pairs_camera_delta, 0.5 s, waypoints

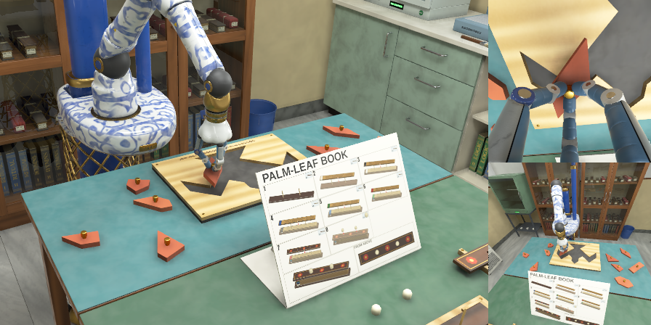R -87 6 1526, -8 84 54, 99 12 -5, 8, tips 0 -13 146, 10 6 146, -11 6 146. Base. Camera 849, 4 -87 -50

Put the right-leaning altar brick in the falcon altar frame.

position x=+16 y=+14 z=+13 rotation rx=+0.0 ry=+1.2 rz=+0.1 grip=-1 thumb thumb_x=+0 thumb_y=+17 thumb_z=-10 index index_x=-24 index_y=-12 index_z=-17 middle middle_x=+24 middle_y=-13 middle_z=-17 | base forward=+0 left=+0 turn_left=+0.0
